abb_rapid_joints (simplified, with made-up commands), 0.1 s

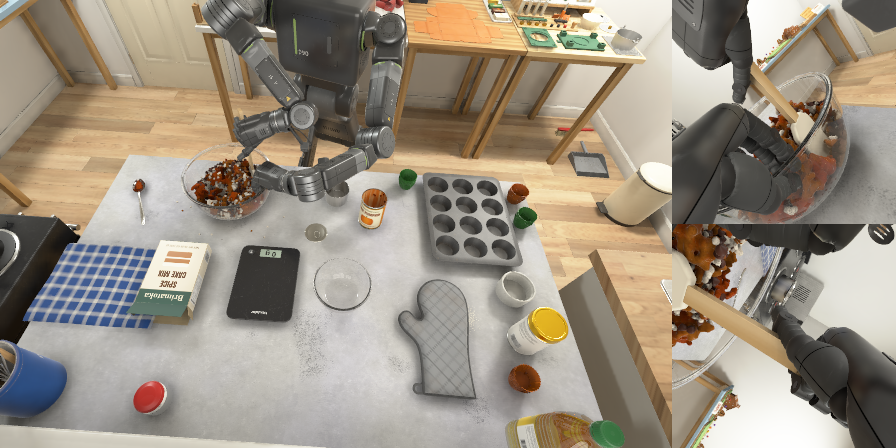R joints 113 -13 -130 83 86 -115 62, 434 -101 221, -28 -92 -27, 96 -26 -12, 0, tips 66 97 77, 23 43 58, 5 44 53, -13 42 46, -29 39 44. L joints 52 12 -31 62 93 -91 -74, 499 18 103, -11 -40 -91, 23 88 -42, 0, tips 17 -38 124, 23 -54 126, 5 -49 125, -13 -47 122, -27 -49 109. Torso joints 383. Base. Camera 1067 417 865, -55 -17 -82, -35 94 4
T_ROB_R: MoveAbsJ [113.4,-13.0,-130.4,83.1,86.2,-115.4,62.3], v10, fine, tool0;
T_ROB_R: g_MoveTo 0.0;
T_ROB_R: Set_thumb [65.8,96.7,76.6];
T_ROB_R: Set_index [22.6,43.3,57.8];
T_ROB_R: Set_middle [5.4,44.5,53.1];
T_ROB_R: Set_ring [-12.6,41.7,46.5];
T_ROB_R: Set_little [-28.5,38.7,43.9];
T_ROB_L: MoveAbsJ [51.9,11.9,-31.0,62.0,93.1,-91.4,-74.1], v10, fine, tool0;
T_ROB_L: g_MoveTo 0.0;
T_ROB_L: Set_thumb [16.5,-38.5,123.7];
T_ROB_L: Set_index [22.9,-54.1,125.7];
T_ROB_L: Set_middle [5.0,-49.0,125.0];
T_ROB_L: Set_ring [-12.6,-46.6,121.8];
T_ROB_L: Set_little [-26.5,-49.3,109.1];
Set_torso [382.9];
Set_base [0.0,0.0,0.0];

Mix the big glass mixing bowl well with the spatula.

T_ROB_R: MoveAbsJ [112.3,-15.0,-136.5,81.1,83.4,-115.0,64.1], v300, fine, tool0;
T_ROB_R: Set_thumb [64.3,95.2,79.4];
T_ROB_R: Set_index [23.3,45.1,56.5];
T_ROB_R: Set_middle [5.5,46.7,53.2];
T_ROB_R: Set_ring [-12.5,43.2,46.7];
T_ROB_R: Set_little [-28.5,39.6,42.7];
T_ROB_L: MoveAbsJ [51.8,11.9,-31.0,62.1,93.4,-91.7,-74.3], v20, fine, tool0;
T_ROB_L: Set_thumb [11.1,-73.3,104.5];
T_ROB_L: Set_index [19.5,-35.0,116.6];
T_ROB_L: Set_middle [5.0,-38.4,118.2];
T_ROB_L: Set_ring [-11.8,-45.0,120.3];
T_ROB_L: Set_little [-26.3,-47.6,108.4];
